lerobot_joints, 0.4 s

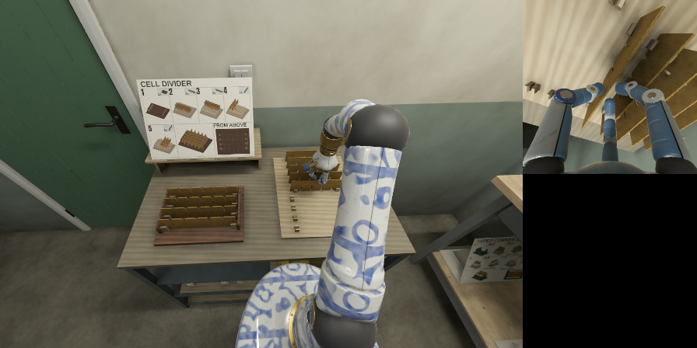R joints 14 38 1 92 -1 50 -11, 555 -116 89, 0 -1 -100, 100 -2 0, 19, tips 0 -18 147, 15 9 147, -15 9 146. Torso joints 539. Base. Head -3 49. Camera 18 147 741, 66 -3 -75, -5 -100 0
{"j1.pos": 14.0, "j2.pos": 38.2, "j3.pos": 1.3, "j4.pos": 92.0, "j5.pos": -1.5, "j6.pos": 49.5, "j7.pos": -10.9, "grip.pos": 14, "thumb_x.pos": 0.0, "thumb_y.pos": -17.8, "thumb_z.pos": 146.8, "index_x.pos": 15.5, "index_y.pos": 9.1, "index_z.pos": 146.6, "middle_x.pos": -15.1, "middle_y.pos": 8.8, "middle_z.pos": 146.5, "t1.pos": 538.8, "forward.pos": 0.0, "left.pos": 0.0, "turn_left.pos": 0.0, "pan.pos": -2.9, "tilt.pos": 48.7}

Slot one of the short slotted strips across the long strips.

{"j1.pos": 13.9, "j2.pos": 38.7, "j3.pos": 1.3, "j4.pos": 92.4, "j5.pos": -1.5, "j6.pos": 48.5, "j7.pos": -10.9, "grip.pos": 13, "thumb_x.pos": 0.0, "thumb_y.pos": -16.3, "thumb_z.pos": 146.9, "index_x.pos": 14.5, "index_y.pos": 8.0, "index_z.pos": 146.7, "middle_x.pos": -14.5, "middle_y.pos": 9.2, "middle_z.pos": 146.3, "t1.pos": 538.8, "forward.pos": 0.0, "left.pos": 0.0, "turn_left.pos": 0.0, "pan.pos": -3.0, "tilt.pos": 48.7}
